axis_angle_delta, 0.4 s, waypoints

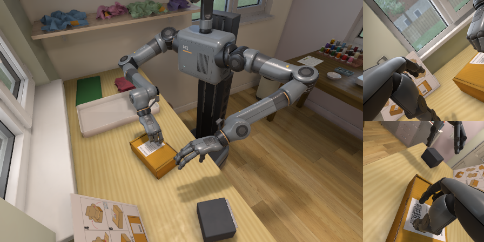R 535 70 96, 0 0 -100, 34 94 0, 21, tips 17 21 124, 26 72 125, 6 44 75, -13 40 67. L 573 305 173, 43 -23 -87, -76 42 -49, 96, tips 17 13 122, 29 -104 124, 6 -107 124, -18 -107 121. Base. Camera 914 560 783, -55 -47 -69, -64 77 -2

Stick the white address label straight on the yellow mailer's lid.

right position: -0.3 0.1 -1.7; rotation: 0.23 0.90 0.36 0.1; gripper: 2.2; thumb: 0.0 -0.1 0.0; index: 0.0 0.0 0.0; middle: 0.0 0.0 0.0; ring: 0.0 0.0 0.0
left position: 0.1 -0.1 -0.1; rotation: 0.06 0.97 0.22 0.1; thumb: 0.0 0.0 0.0; index: 0.1 -0.1 0.0; middle: 0.0 0.0 0.0; ring: 0.0 0.0 0.0
base: 0.0 0.0 0.0
